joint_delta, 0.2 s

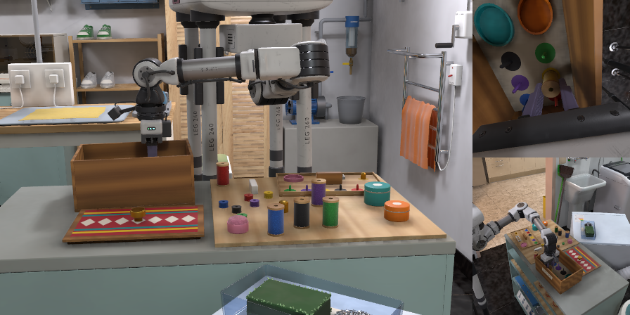R joints -2 104 89 110 76 85 -11, 509 -378 56, -1 -1 -100, -99 12 1, 29. Torso joints 560. Base. Camera 1835 -526 390, -94 25 -23, 26 97 -2

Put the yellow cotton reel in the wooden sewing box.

R500498503501503498499511 B500500500
